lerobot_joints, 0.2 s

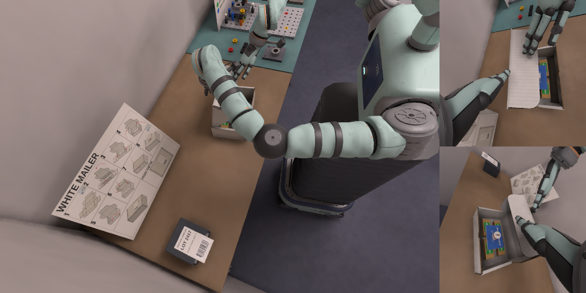R joints 102 58 -92 112 100 -61 57, 459 -76 212, -11 -10 -99, 76 64 -15, 24, tips 47 87 62, 22 120 82, 4 128 87. L joints 85 34 -56 68 120 -116 43, 545 98 230, -34 34 -88, -63 61 48, 25, tips 47 -87 63, 22 -120 82, 4 -129 86. Torso joints 306. Base. Camera 360 573 896, 20 -41 -89, -97 -21 -12
{"right_j1.pos": 102.0, "right_j2.pos": 58.1, "right_j3.pos": -91.6, "right_j4.pos": 112.5, "right_j5.pos": 100.0, "right_j6.pos": -60.5, "right_j7.pos": 56.9, "right_grip.pos": 30, "right_thumb_x.pos": 46.7, "right_thumb_y.pos": 87.2, "right_thumb_z.pos": 62.3, "right_index_x.pos": 22.3, "right_index_y.pos": 120.3, "right_index_z.pos": 81.5, "right_middle_x.pos": 4.2, "right_middle_y.pos": 128.1, "right_middle_z.pos": 86.8, "left_j1.pos": 85.5, "left_j2.pos": 34.2, "left_j3.pos": -56.1, "left_j4.pos": 67.9, "left_j5.pos": 119.6, "left_j6.pos": -116.2, "left_j7.pos": 43.2, "left_grip.pos": 31, "left_thumb_x.pos": 46.8, "left_thumb_y.pos": -87.2, "left_thumb_z.pos": 62.6, "left_index_x.pos": 22.3, "left_index_y.pos": -120.4, "left_index_z.pos": 81.5, "left_middle_x.pos": 3.7, "left_middle_y.pos": -129.0, "left_middle_z.pos": 85.7, "t1.pos": 306.4, "forward.pos": 0.0, "left.pos": 0.0, "turn_left.pos": 0.0}

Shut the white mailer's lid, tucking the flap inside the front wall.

{"right_j1.pos": 102.0, "right_j2.pos": 57.6, "right_j3.pos": -91.8, "right_j4.pos": 111.7, "right_j5.pos": 100.9, "right_j6.pos": -61.0, "right_j7.pos": 56.4, "right_grip.pos": 28, "right_thumb_x.pos": 46.7, "right_thumb_y.pos": 87.2, "right_thumb_z.pos": 62.2, "right_index_x.pos": 22.7, "right_index_y.pos": 119.7, "right_index_z.pos": 82.1, "right_middle_x.pos": 4.0, "right_middle_y.pos": 125.0, "right_middle_z.pos": 89.9, "left_j1.pos": 85.3, "left_j2.pos": 34.2, "left_j3.pos": -56.0, "left_j4.pos": 67.9, "left_j5.pos": 119.4, "left_j6.pos": -116.1, "left_j7.pos": 43.0, "left_grip.pos": 31, "left_thumb_x.pos": 46.5, "left_thumb_y.pos": -87.3, "left_thumb_z.pos": 62.7, "left_index_x.pos": 22.3, "left_index_y.pos": -120.4, "left_index_z.pos": 81.5, "left_middle_x.pos": 3.7, "left_middle_y.pos": -129.2, "left_middle_z.pos": 85.8, "t1.pos": 306.3, "forward.pos": 0.0, "left.pos": 0.0, "turn_left.pos": 0.0}
